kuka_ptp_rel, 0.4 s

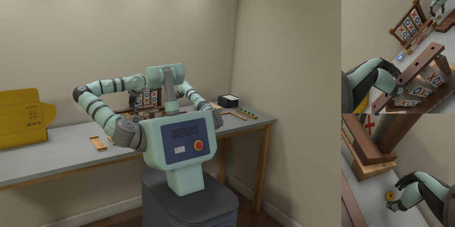R joints 86 49 -20 42 86 -85 5, 773 -362 837, 0 1 -100, 95 31 0, 41, tips 13 12 105, 18 66 106, 4 66 105. L joints 127 56 -67 121 123 -121 134, 486 47 985, 0 0 -100, -100 -1 0, 24, tips 13 -21 105, 17 -57 105, 4 -57 105. Torso joints 93. Base. Camera -990 629 1526, 82 -46 -34, -48 -88 2

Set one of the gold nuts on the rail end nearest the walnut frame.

R: GRIP(40.9)
L: PTP_REL {A1 -0.77, A2 -0.29, A3 -0.33, A4 0.42, A5 -1.18, A6 0.43, A7 0.26}
L: GRIP(9.0)
